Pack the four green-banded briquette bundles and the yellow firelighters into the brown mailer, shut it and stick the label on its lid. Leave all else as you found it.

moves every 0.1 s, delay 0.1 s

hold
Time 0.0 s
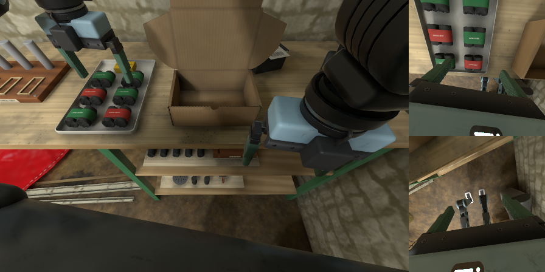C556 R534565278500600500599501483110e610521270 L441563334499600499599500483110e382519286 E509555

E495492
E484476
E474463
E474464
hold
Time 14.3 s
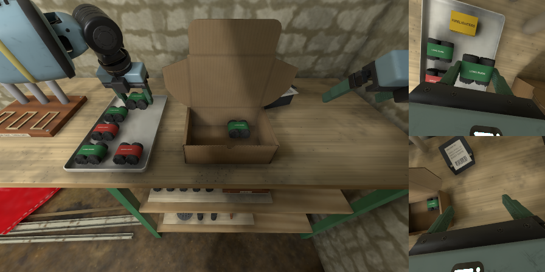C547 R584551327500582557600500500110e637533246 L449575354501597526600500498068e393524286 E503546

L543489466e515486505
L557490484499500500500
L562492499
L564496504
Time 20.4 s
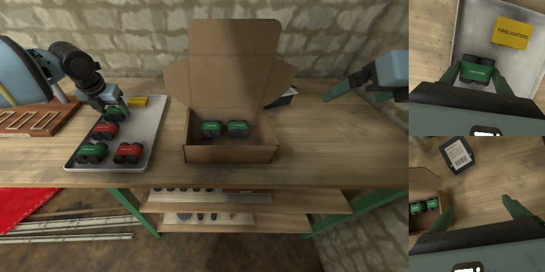C547 R584551327500582557600500499110e637533246 L423593362500597525600500498071e384533281 E503546

hold
L500500500500500500497
hold
L500498500
L500491499
L500479499
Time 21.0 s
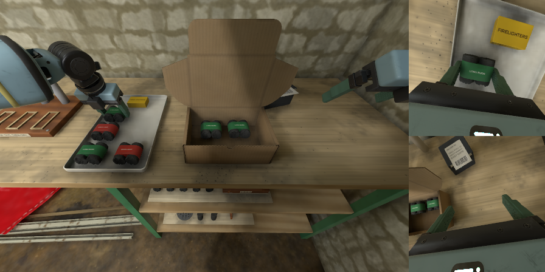C547 R584551327500582557600500499110e637533246 L423592362500597525600500498068e383533281 E503546

L503463496
L509451490
L523458477e498480493
L536473465e497482492
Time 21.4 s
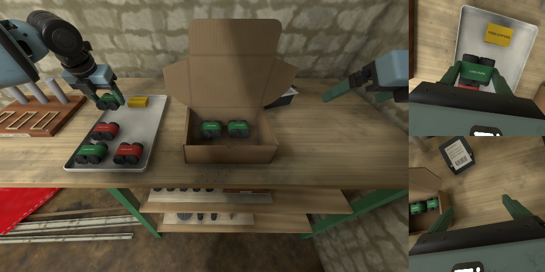C547 R584551327500582557600500499110e637533246 L425576359501597526600500498068e383528280 E503546

L545485458500500500500e500487496
L549491458e504489500
L553494461e512488506
L555494466e520488512
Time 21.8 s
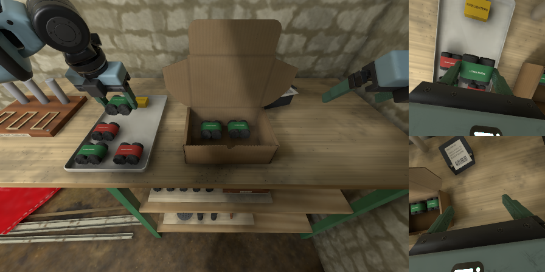C547 R584551327500582557600500499110e637533246 L445570341500596526600500498068e383522278 E503546

L558496471e529487517
L560496476e537487520
L562497482e543488521
L564499487e550490521
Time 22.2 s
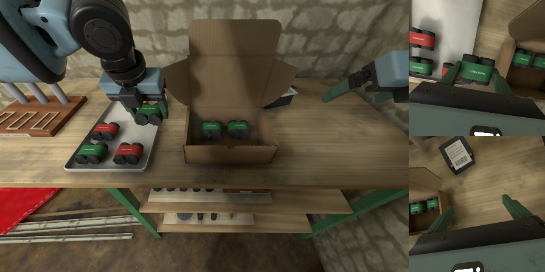C547 R584551327500582557600500499110e637533246 L470568329500597526600501498068e395516285 E503546

L565501493500500499500e555494520
L565502497e558497517
L565502499e560499513
L565503499e562502509
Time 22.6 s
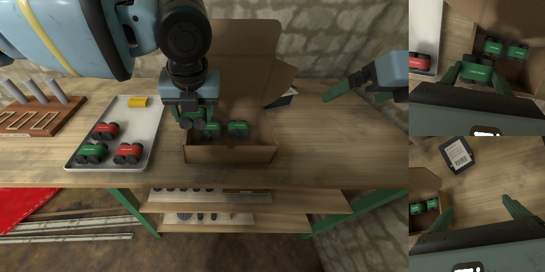C547 R584551327500582557600500499110e637533246 L498568326500597526600500499068e419513293 E503546

L563504500e561503504
L558503500e556503499
L544502500e545503497
L527501500
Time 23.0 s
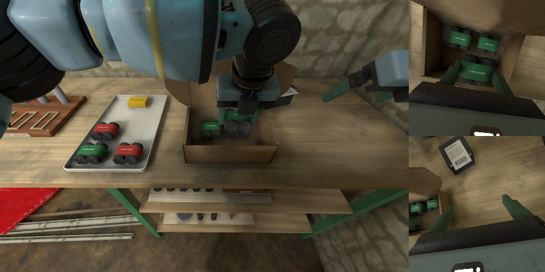C547 R584551327500582557600500499110e637533246 L524570326500597526600500499068e445514295 E503546

L512501501500500499500
hold
hold
hold
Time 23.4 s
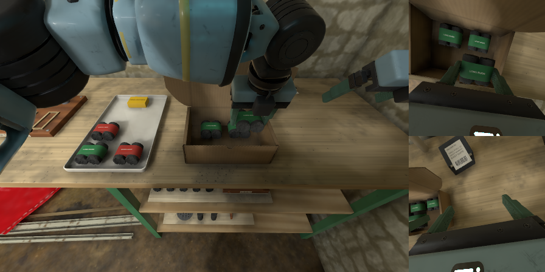C547 R584551327500582557600500499110e637533246 L529570326501597526600500499068e453515294 E503546

L500510500
L500522501
L499538501
L499547501e501520506
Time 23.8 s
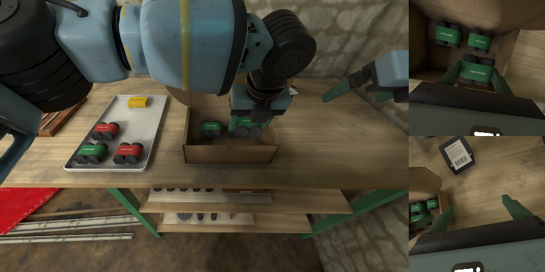C547 R584551327500582557600500499110e637533246 L529576326501597526600500499068e453518295 E503546

L500541500
L500526500
L500513499
L500505500500500501509
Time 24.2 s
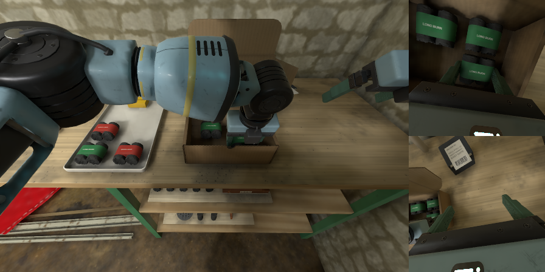C547 R584551327500582557600500499110e637533246 L528592326501597526600500499068e453525297 E503546

hold
L500501500500500500500
hold
L500499500
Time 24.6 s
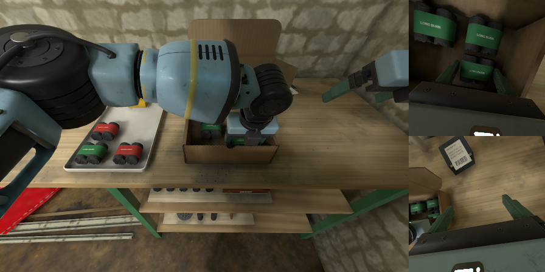C547 R584551327500582557600500499110e637533246 L528593326500597526600500499077e453526297 E503546

L500491499
L500481497
L500464495
L497452494e494473493
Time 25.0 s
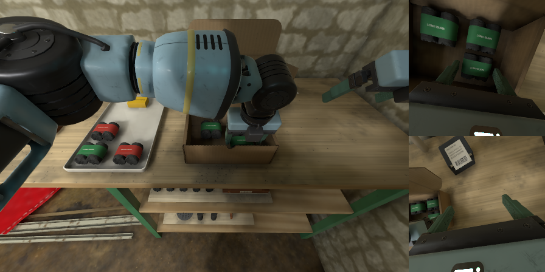C547 R584551327500582557600500499110e637533246 L528587325500597526600500499077e453524297 E503546

L482453493
L465462492
L450479493
L441494495e441492497
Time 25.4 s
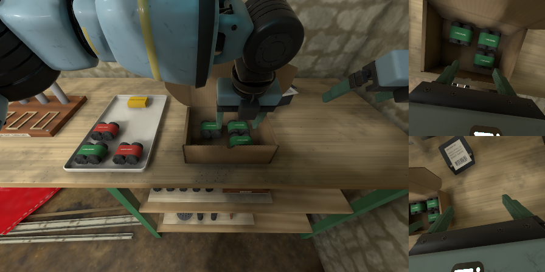C547 R584551327500582557600500500110e637533246 L518568322500596526600500499077e444513295 E503546

L437502495e438497494
L437503495e438501490
L437503495e440504486
L436504494500499501503e440507482
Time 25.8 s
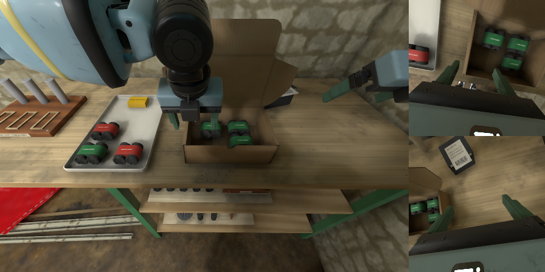C547 R584551327500582557600500500110e637533246 L492568320501597526600499499077e418512292 E503546

L436505494e442510478
L438507494e444511473
L438508494e446515469
L438507493500500500504e449516464
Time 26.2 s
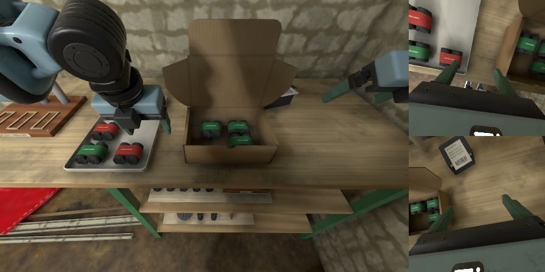C547 R584551327500582557600500500110e637533246 L464571317501596526600500499080e393516283 E503546

L438508493e452518460
L438507493500499501500e457520458
L440508494e462521457
L445507494e469519458
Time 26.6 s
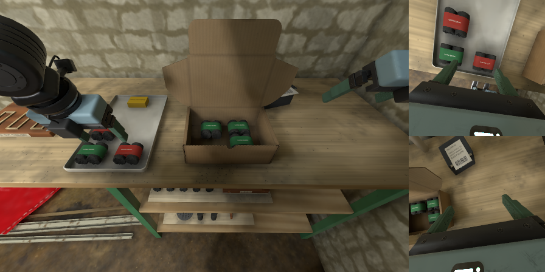C547 R584551327500582557600500500110e637533246 L435574314500596527600500500084e367526261 E503546

L459505495
L474503497500500500503
L488502499
hold
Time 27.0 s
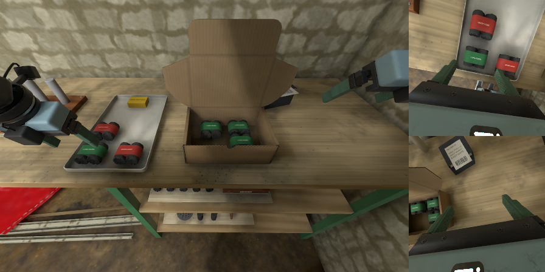C547 R584551327500582557600500500110e637533246 L422576313501596526600499500087e361531251 E503546

hold
hold
hold
hold
L500508503499500500497
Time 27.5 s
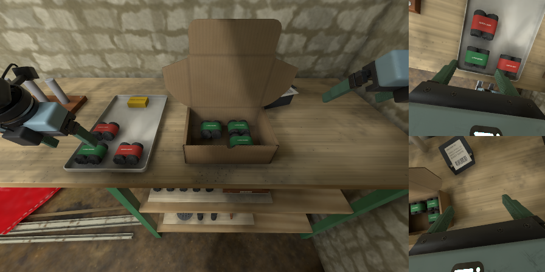C547 R584551327500582557600500499110e637533246 L422576313500596526600500500087e361531251 E503546

L500518506
L499528509500501501497
L499532510500501501497
L500528508500501500500
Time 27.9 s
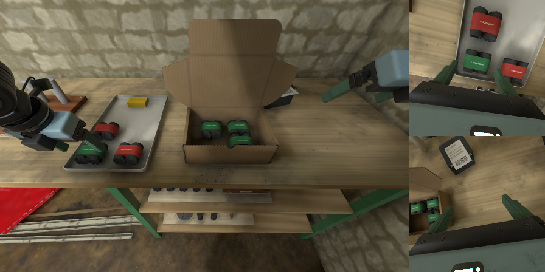C547 R584551327500582557600500499110e637533246 L422585316500597526600500499081e361533252 E503546

L500521506500500500497
L500511504501500500500
L500505502501500500497
hold
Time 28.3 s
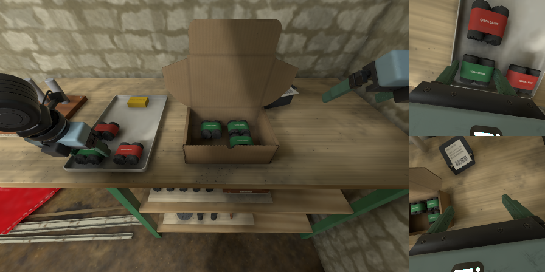C547 R584551327500582557600500499110e637533246 L422593318500597526600500498075e362535254 E503546

L500500499500500500497
hold
L500500500500500500497
hold
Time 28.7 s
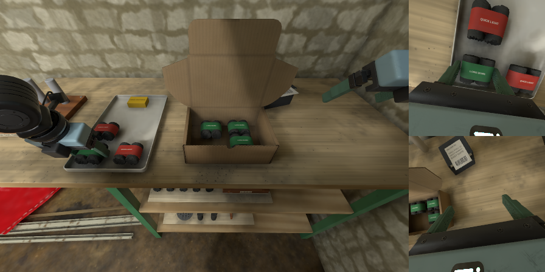C547 R584551327500582557600500499110e637533246 L422593318500597526600500498069e362536254 E503546

L500500500500500500497
hold
L500498500500500500497
L500491500
L501481499
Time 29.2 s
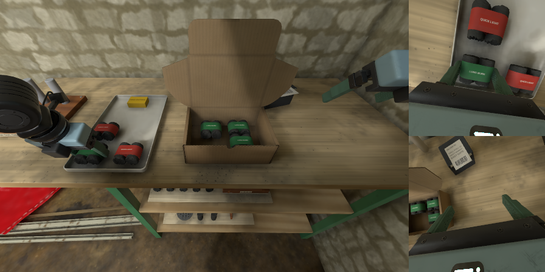C547 R584551327500582557600500499110e637533246 L422593318500597526600500498068e362536254 E503546

L503465499e502486500
L509453499e505479504
L528457502
L547471505
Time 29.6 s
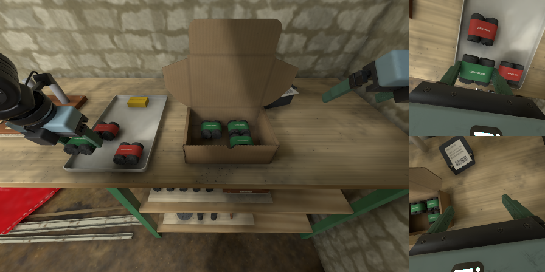C547 R584551327500582557600500499110e637533246 L425576318500596526600500499068e365528258 E503546

L558483507
L562490507499500499500e539478541
L563493506e544479539
L562493506e547482536
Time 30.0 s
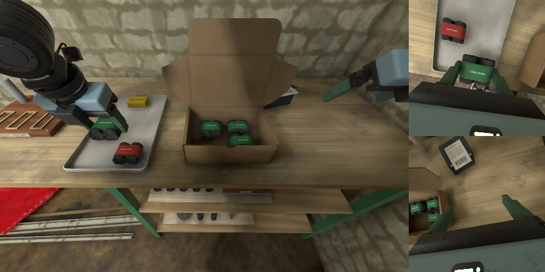C547 R584551327500582557600500499110e637533246 L446570320500597526600500499068e377520271 E503546

L562495507e550486533
L563497507e554488530
L562500507e555492526
L562501507e557495522
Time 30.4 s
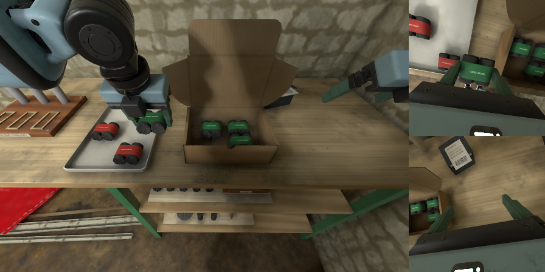C547 R584551327500582557600500499110e637533246 L473568323500597525600500499068e399514286 E503546

L560504507e556499518
L555504506e551501513
L541503505e539502508
L526502504e525502504
